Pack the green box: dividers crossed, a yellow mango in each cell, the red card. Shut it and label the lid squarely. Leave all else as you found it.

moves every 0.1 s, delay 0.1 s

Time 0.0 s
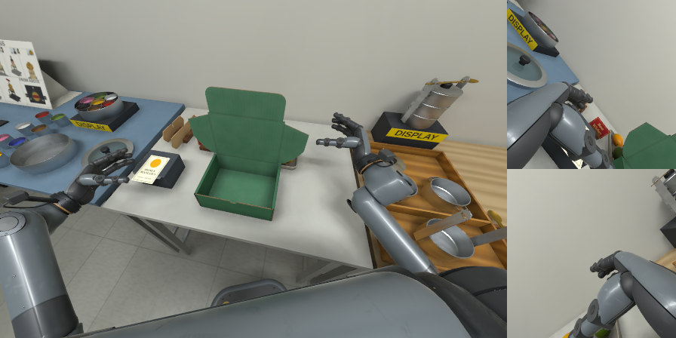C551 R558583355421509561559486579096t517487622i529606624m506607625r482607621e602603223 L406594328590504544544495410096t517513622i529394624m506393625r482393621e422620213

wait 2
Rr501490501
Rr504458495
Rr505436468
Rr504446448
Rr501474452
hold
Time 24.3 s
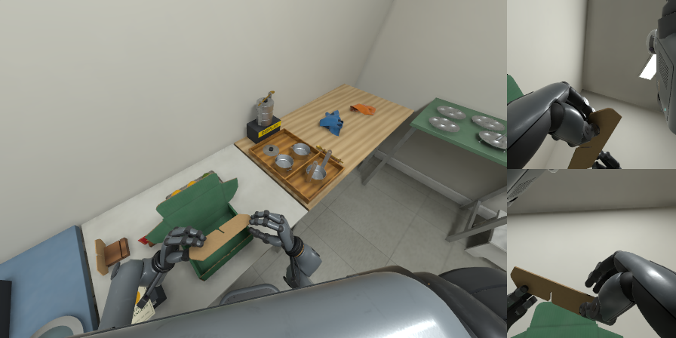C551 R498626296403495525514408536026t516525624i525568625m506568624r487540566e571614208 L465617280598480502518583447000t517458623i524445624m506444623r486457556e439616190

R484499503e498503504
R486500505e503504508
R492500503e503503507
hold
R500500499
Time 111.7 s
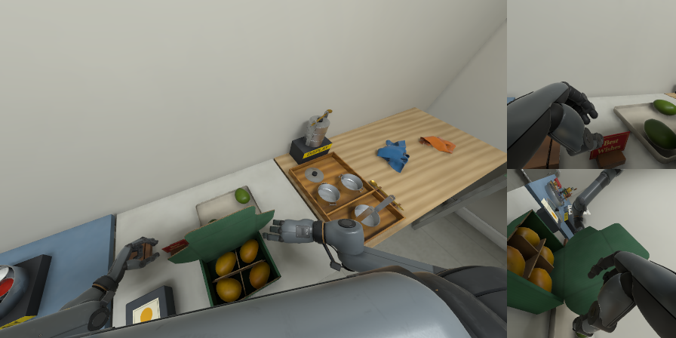C551 R522647299456580540410457487047t517503624i527589625m506544575r487540567e622577238 L410667290561565545542521412026t517474624i525432624m506432625r487460567e373561216

R554487511505501508500
R555487509504501509500
R555487508505501509500
R550487507505501508500
R543489506504501506500
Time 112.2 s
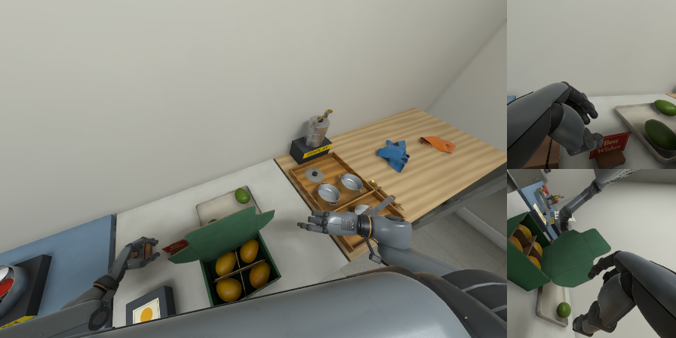C551 R550639304444569547418445483047t517503624i527589625m506544575r487540567e623569224 L410667290561565545543521412026t517474624i525432624m506432625r487460567e373561216

R532492504502501504500
R516496502501500502500
hold
hold
R500501500500501500500
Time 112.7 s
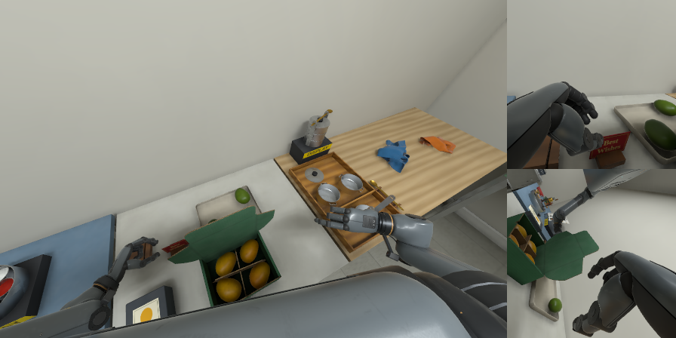C551 R561636306441564549421441481047t517503624i527589625m506544575r487540567e623567223 L410667290561565545543521412026t517474624i525432624m506432625r487460567e373561216

hold
hold
L505510503500501500500
L510519507
L511521508500501500500
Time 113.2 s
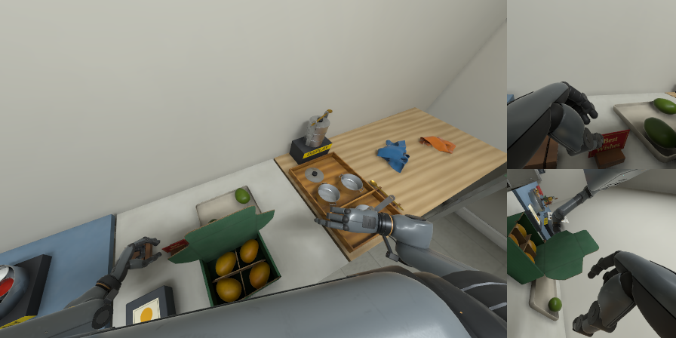C551 R561637306441564549421441482047t517503624i527589625m506544575r487540567e623567222 L411670291561565544542521412026t517474624i525432624m506432625r487460567e373563217

L509519506
L508518505
L507516504
L504510502
hold
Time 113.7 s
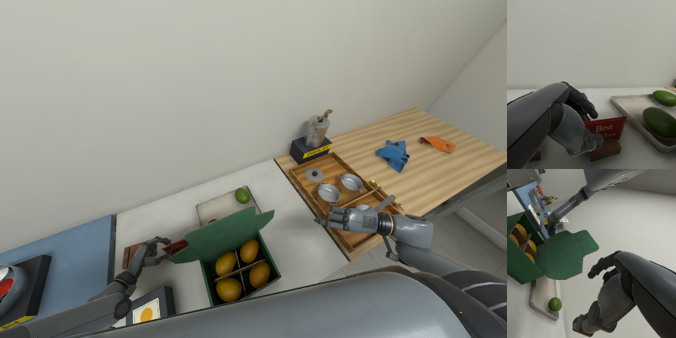C551 R561637306441564549421441482047t517503624i527589625m506544575r487540567e623567222 L416679294562565544541521411026t517474624i525432624m506432625r487460567e376574219

L500500500
hold
Lt500496500i500501501m500503500
Lt500494500i500504501m500505500
Lt500494500i500504500m500505500
Lt500494500i499507500m500506500
Lt500495500i499507500m500506500
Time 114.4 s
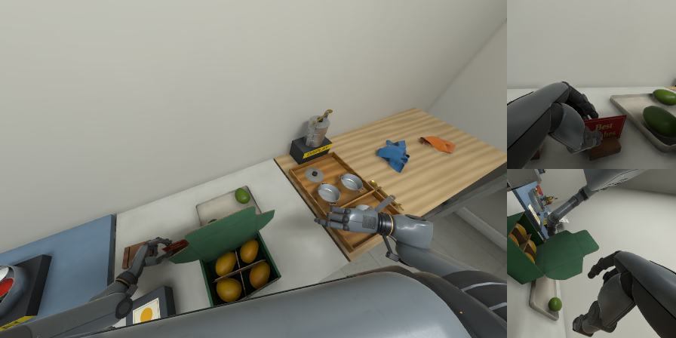C551 R561637306441564549421441482047t517503624i527589625m506544575r487540567e623567222 L416680294561565544541521411017t517470624i525435625m506436625r487460567e376575219

Lt500495500m500506500
Lt500495500i499507500m500506500
Lt500495500i499507500m500506500
Lt500495500i499507500m500506500
Lt500498499i500504499m500502499
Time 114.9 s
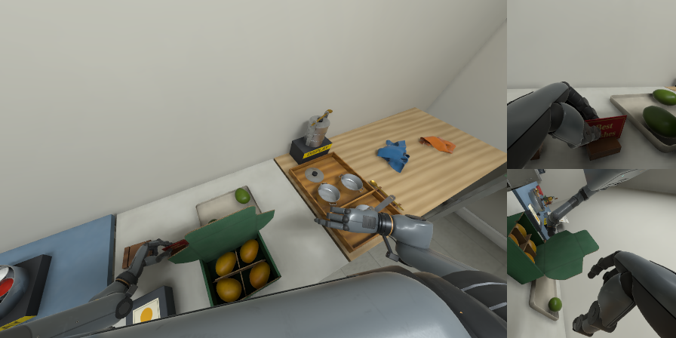C551 R561637306441564549421441482047t517503624i527589625m506544575r487540567e623567222 L416680294561565544541521411001t517462624i524444626m506445625r487460567e376575219

Lt501494498i500504498m500502498r500500499
Lt501489496i500506497m500503497r500500497
L500499500t502487495m500504497
L500493500i499506498m500505498r500500497
L500486500r500500497
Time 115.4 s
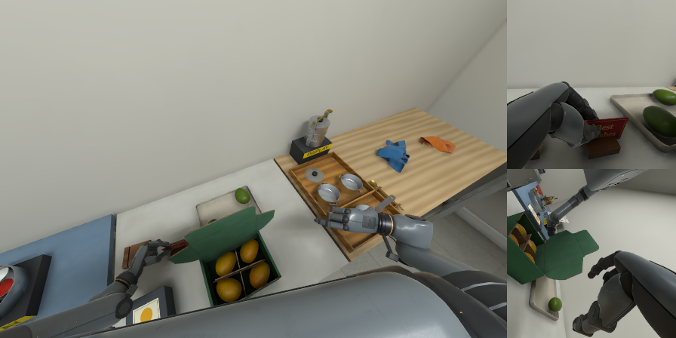C551 R561637306441564549421441482047t517503624i527589625m506544575r487540567e623567222 L416679294561565544541521411000t517460623i524447625m506447624r487460564e376575219

L500483500i499507497r500500497
L500484500t501489497r500500497
L500490500
Lr500500497
hold
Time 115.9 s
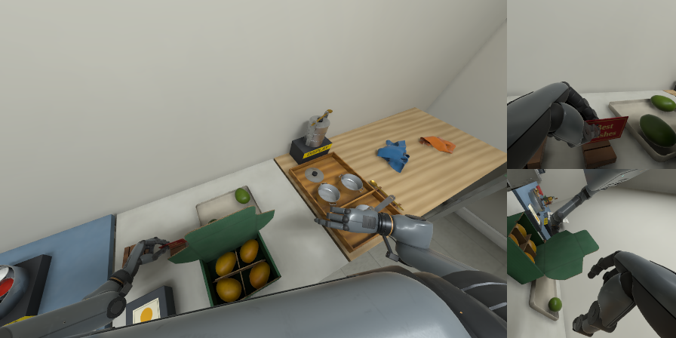C551 R561637306441564549421441482047t517503624i527589625m506544575r487540567e623567222 L416672294561566544541521411000t516460623i524447625m506447624r487460560e374569218

hold
Lr500499499
L503499501500501500500
L508498503500502500500
L512497505499503500500t502489496r500499499
L515496505499505499500e501503495
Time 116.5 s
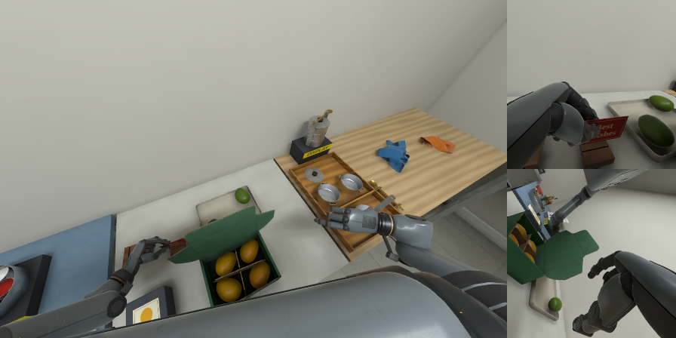C551 R561637306441564549421441482047t517503624i527589625m506544575r487540567e623567222 L418672294562565543540521411000t516460624i524447625m506447624r487459558e374569218

L517494506500505499500e502505490
L518494505500505500500r500499499e503506488
L518493505499505500500e504507486
L517494504499505500500e506510483
L515493504500505500500e508512479
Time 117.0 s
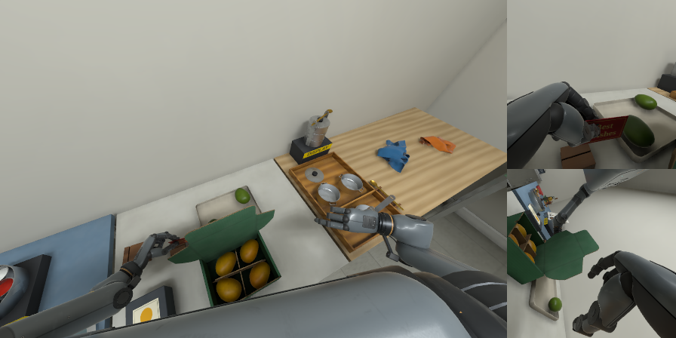C551 R561636306441564549421441482047t517503624i527589625m506544575r487540567e623567222 L427669297566566536532520407000t517460623i524446625m506447624r486458556e375571213

L512494503500504499500e511515475
L510494502500503499500e515518471
L508494502500503500500e518520470
L505495501499502500500e518518474
L503496500e514513481
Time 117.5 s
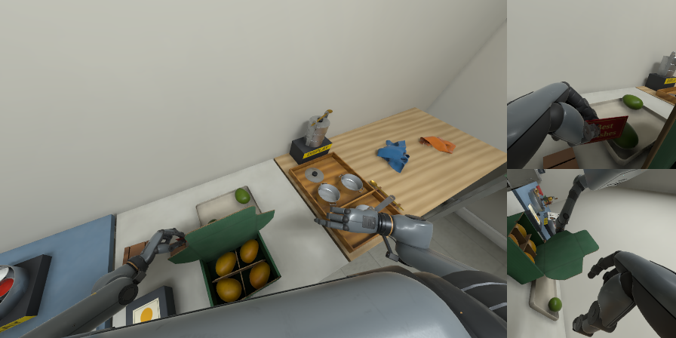C551 R561637306441564549421441482047t517503624i527589625m506544575r487540567e623567222 L433665299569565531525519405000t517460623i524446625m506447624r486458556e382580199

L501497499500501499500e511509487
L498498498500501499500e509507490
L495500496e508505490
L491501494500498500500e508504489
L487502492499497499500e509503487
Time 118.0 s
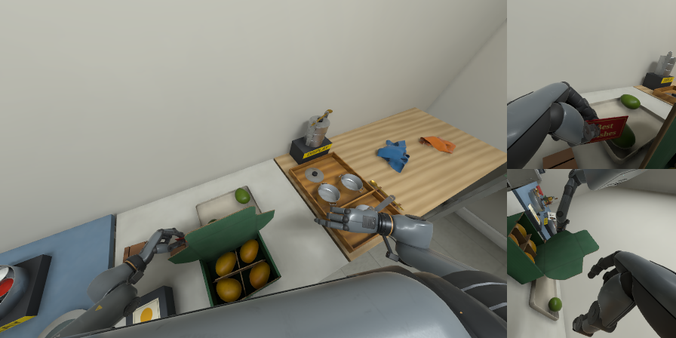C551 R561637306441564549421441482047t517503624i527589625m506544575r487540567e623567222 L433664298570565529523518404000t517460623i524446625m506447624r486458556e388585191

L483504490499497499500e510503486
L481506488499496500500e512504485
L478506487500494500500e514504484
L478507486500494499500e515504484
L479507485499495499500e514504486
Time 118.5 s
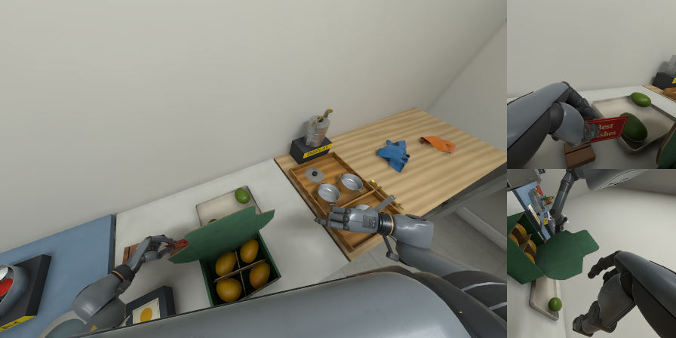C551 R561636306441564549421441482047t517503624i527589625m506544575r487540567e623567222 L423666292568566533531516406000t517460623i524446625m506447624r486458556e394586183

L483506487499496500500e512503489
L488504492500497500500e509502492
L494502496
L498501499500499500500
hold
